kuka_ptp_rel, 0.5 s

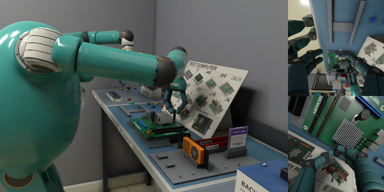R joints 83 34 -58 78 -103 98 113, 526 -76 926, -1 0 -100, -58 82 0, 7, tips 0 -13 145, 12 10 146, -12 12 146. L joints 80 76 -58 117 -72 74 58, 407 166 1013, 0 -38 -93, 100 0 0, 68, tips 0 43 145, 12 -42 147, -12 -42 147. Torso joints 476. Base. Camera 45 -966 1223, 35 91 -23, 94 -35 2

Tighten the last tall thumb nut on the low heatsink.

R: PTP_REL {A1 -2.48, A2 -1.35, A3 4.20, A4 0.89, A5 -3.72, A6 2.95, A7 49.49}
R: GRIP(0.0)
L: GRIP(68.2)
